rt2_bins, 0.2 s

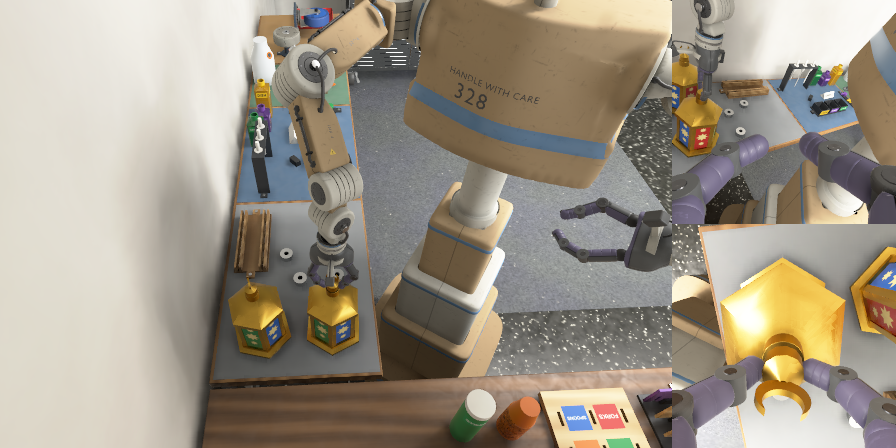R 436 -184 221, 0 0 -100, 46 -89 0, 23, tips 0 -21 146, 0 18 146. L 289 185 513, -10 -93 -35, -92 -5 39, 20, tips 0 18 146, 0 -18 146. Base. Camera 886 114 1074, -54 -35 -77, -53 85 0

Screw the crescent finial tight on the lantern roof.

0 128 128 128 128 128 107 243 128 135 124 128 118 122 128 128 128 128 128 128 216 128 128 128 128 128 128 128 128 128
